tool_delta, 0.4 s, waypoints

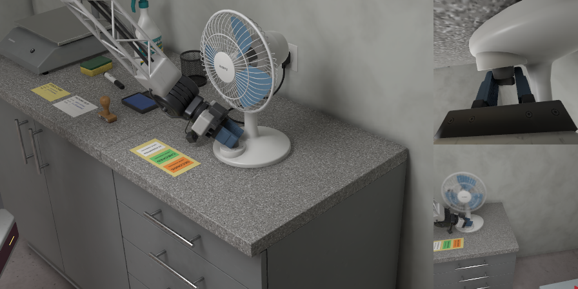R -5 926 1651, 77 55 -32, 38 0 93, 31. Camera 987, -3 50 87, 100 5 0

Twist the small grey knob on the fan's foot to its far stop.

R499502500500500501515
